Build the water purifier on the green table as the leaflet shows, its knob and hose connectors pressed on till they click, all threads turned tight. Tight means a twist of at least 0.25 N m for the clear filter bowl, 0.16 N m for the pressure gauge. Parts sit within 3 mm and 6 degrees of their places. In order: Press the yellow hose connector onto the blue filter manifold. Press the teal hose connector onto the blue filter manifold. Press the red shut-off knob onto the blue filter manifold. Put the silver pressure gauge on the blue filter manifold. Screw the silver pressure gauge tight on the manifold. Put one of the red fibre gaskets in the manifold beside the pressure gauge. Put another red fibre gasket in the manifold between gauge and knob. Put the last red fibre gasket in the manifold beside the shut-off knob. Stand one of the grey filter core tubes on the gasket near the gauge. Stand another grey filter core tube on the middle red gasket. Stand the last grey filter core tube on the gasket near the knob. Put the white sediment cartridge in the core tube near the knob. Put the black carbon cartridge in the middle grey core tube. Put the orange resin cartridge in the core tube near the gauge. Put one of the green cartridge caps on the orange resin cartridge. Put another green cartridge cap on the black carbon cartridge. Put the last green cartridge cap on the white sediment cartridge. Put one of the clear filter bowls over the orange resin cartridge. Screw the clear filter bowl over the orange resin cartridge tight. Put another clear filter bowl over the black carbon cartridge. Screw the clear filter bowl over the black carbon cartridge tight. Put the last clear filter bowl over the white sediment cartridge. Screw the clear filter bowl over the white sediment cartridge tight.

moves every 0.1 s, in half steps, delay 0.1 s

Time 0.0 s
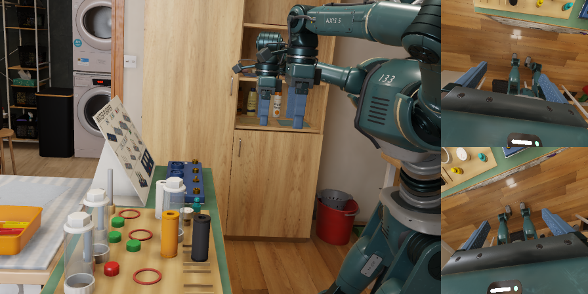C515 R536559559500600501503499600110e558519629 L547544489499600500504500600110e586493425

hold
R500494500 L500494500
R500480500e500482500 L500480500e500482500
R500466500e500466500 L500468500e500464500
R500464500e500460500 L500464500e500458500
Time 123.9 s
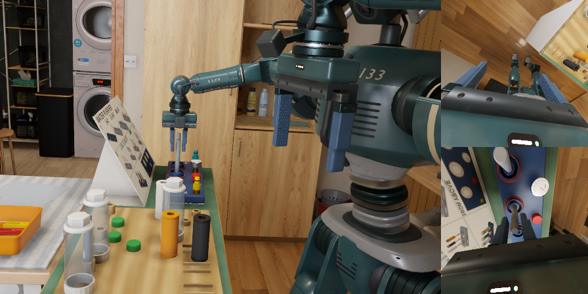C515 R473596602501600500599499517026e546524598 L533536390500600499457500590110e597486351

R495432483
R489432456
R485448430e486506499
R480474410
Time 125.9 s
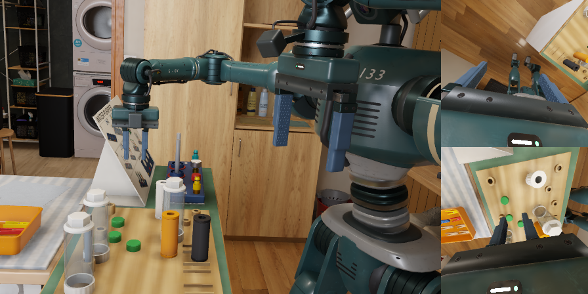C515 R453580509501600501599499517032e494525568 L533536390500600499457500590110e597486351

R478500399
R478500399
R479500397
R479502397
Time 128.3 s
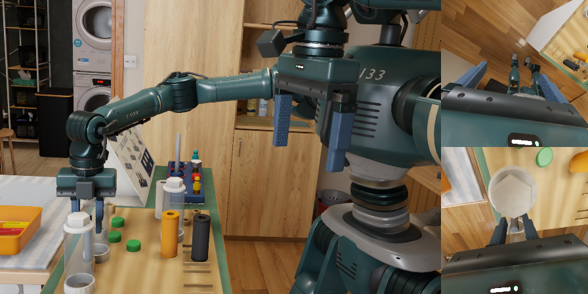C515 R441604456501600500599499517032e479537519 L533536390500600499457500590110e597486351

hold
hold
R501500499500500500477
hold
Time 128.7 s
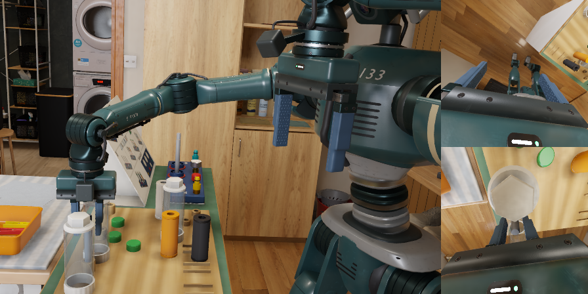C515 R441605456500600500599499517028e479538519 L533536390500600499457500590110e597486351

hold
hold
hold
hold
R500500500500500500494
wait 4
R500488500
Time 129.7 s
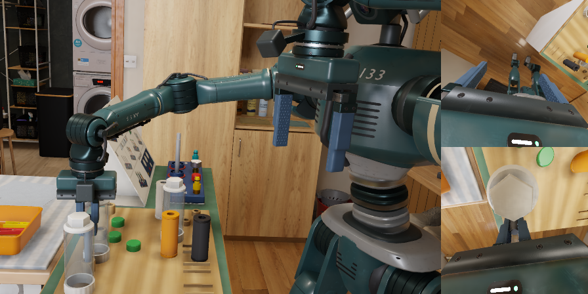C515 R441604456501600500599499517014e479538519 L533536390500600499457500590110e597486351

R500474500
R500460500
R500450500e496468504
R499432499
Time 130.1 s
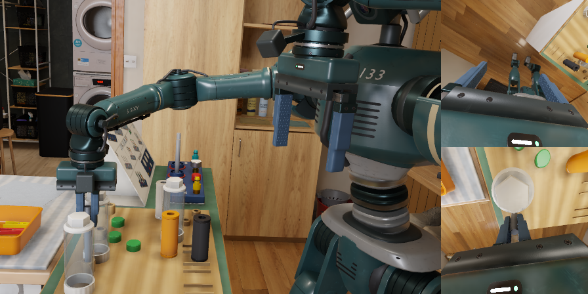C515 R441595456500600500599500517014e479533520 L533536390500600499457500590110e597486351

R500416500
R500402500
R500396500
R500390500
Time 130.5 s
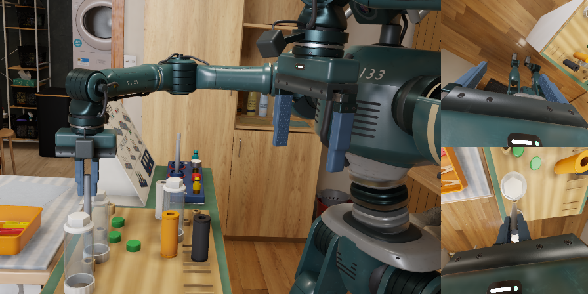C515 R441577456500600500599500517014e478524521 L533536390500600499457500590110e597486351

R501394504
R507404526
R513420550
R519452577
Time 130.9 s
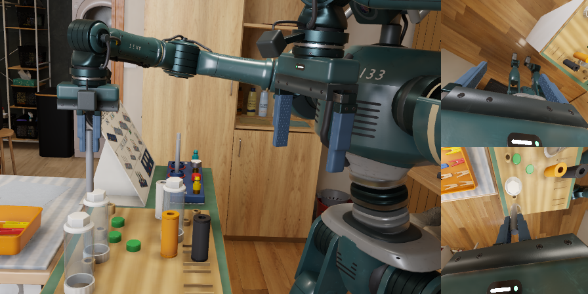C515 R443555463500600500599500517014e479515526 L533536390500600499457500590110e597486351

R524480594
R527496603
R528500605
R531502605
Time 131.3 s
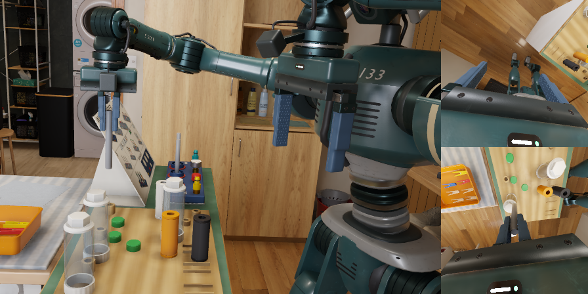C515 R449554485500600500599500517014e483516547 L533536390500600499457500590110e597486351

R529502603
R528506605
R528512602
R527522600
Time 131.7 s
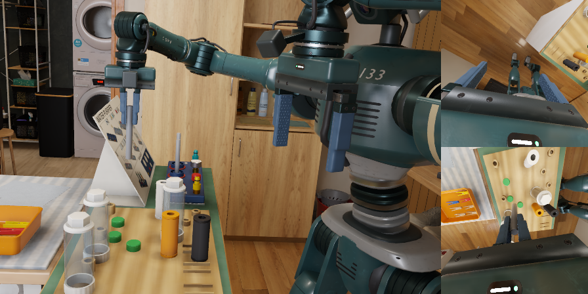C515 R455556507500600500599500517014e493519566 L533536390500600499457500590110e597486351

R527530597
R527536597
R526540596
R526542596
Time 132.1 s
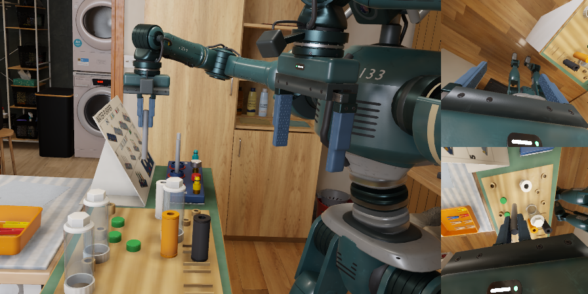C515 R461564528500600500599500517014e507522582 L533536390500600499457500590110e597486351

R526542596
R526540596
R527540595
R527542595
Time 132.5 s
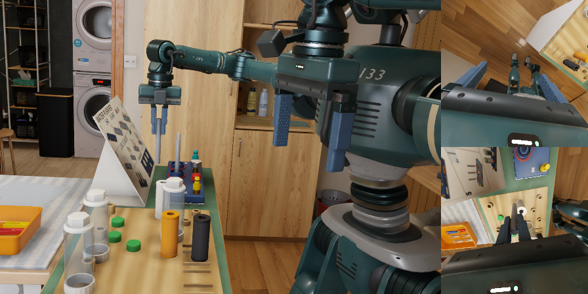C515 R467573548501600500599499517014e524524592 L533536390500600499457500590110e597486351

R524542594e574506530
R524540594e570508523
R524538592e564506517 Le499502499
R523536585
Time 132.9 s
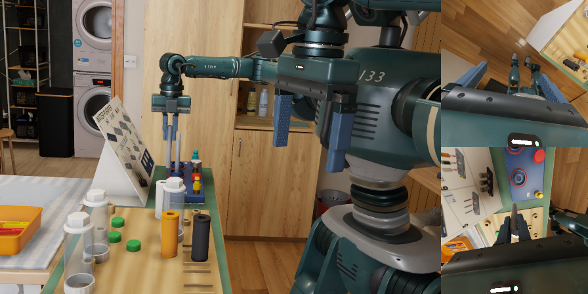C515 R472580566501600500599499517014e539525597 L533536390500600499457500590110e597486351

R520532572
R515524552
R510514534
R505506517
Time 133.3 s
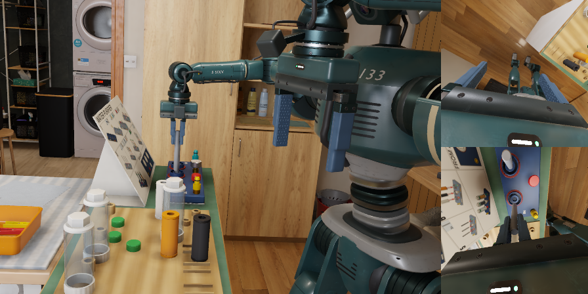C515 R475585578501600500599499517014e546524598 L533536390500600499457500590110e597486351

hold
hold
hold
R499512499
R499524499
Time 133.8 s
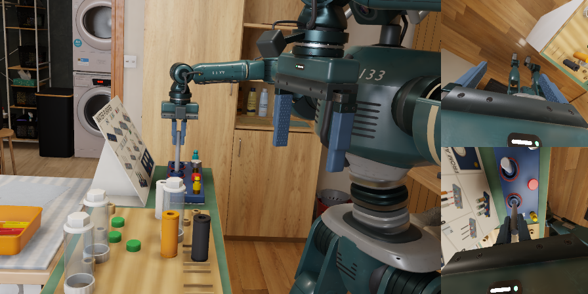C515 R475586578501600500599499517014e547524598 L533536390500600499457500590110e597486351

R500536500
R500538500
R499532499
R499522499e497508500 Le500498500
